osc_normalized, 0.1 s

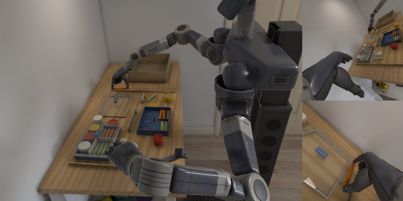R 655 -351 77, 0 0 -100, 99 13 0, 55, tips 15 0 125, 15 96 126, 6 44 65, -10 40 58, -21 40 52. L 402 437 248, 26 -31 -91, -59 70 -41, 96, tips 15 12 123, 21 -106 124, 4 -106 125, -13 -107 122, -28 -104 102. Base. Camera 230 926 788, 15 -84 -52, -99 -14 -6

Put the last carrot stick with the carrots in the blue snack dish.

[-0.080, 0.068, 0.003, -0.002, -0.001, 0.109, 0.16, 0.000, 0.000, 0.000, 0.000, 0.000, 0.000, 0.000, 0.003, -0.010, 0.000, 0.000, 0.000, -0.002, 0.006, -0.006, 0.000, 0.000, 0.000, 0.000, 0.000, 0.000, -1.00, 0.000, 0.000, 0.000, 0.000, 0.000, 0.000, 0.000, 0.000, 0.000, 0.000, 0.000, 0.000, 0.000, 0.000, 0.000, 0.000, 0.000, 0.000]
